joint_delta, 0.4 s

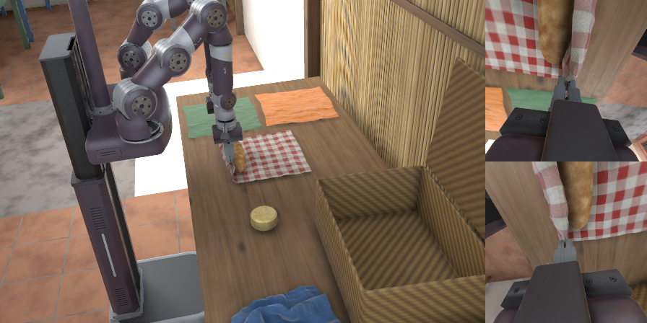R joints -20 54 -12 141 -1 -2 -68, 325 -91 90, -1 0 -100, 100 -2 -1, 2. L joints -13 33 27 120 -39 3 -40, 329 133 89, -2 4 -100, -100 2 2, 9. Torso joints 775. Base. Camera 181 -1540 1011, 11 83 -54, 98 -18 -8

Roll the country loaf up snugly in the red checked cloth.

R508515484445523602469499 L507668218597779557213496 B500500500
